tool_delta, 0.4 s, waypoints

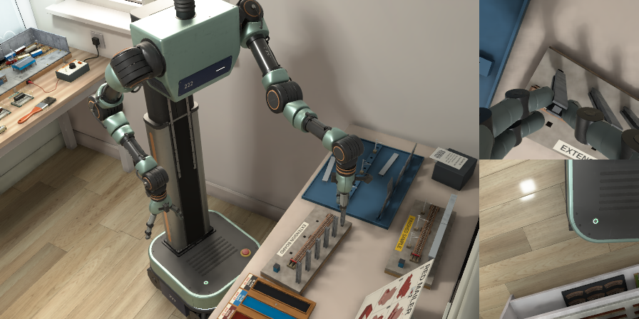R -341 1469 1397, 0 100 0, 72 0 69, 126, tips 0 -75 146, 12 74 147, -12 74 147. L 283 1236 1244, 2 100 2, -14 2 -99, 8, tips 0 9 145, 12 -12 145, -12 -19 147. Base. Camera 2139, -3 64 77, 100 4 0

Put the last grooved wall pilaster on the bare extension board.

R500500500 L499500503500500501492t500495498i500507497m500500500 B500500500
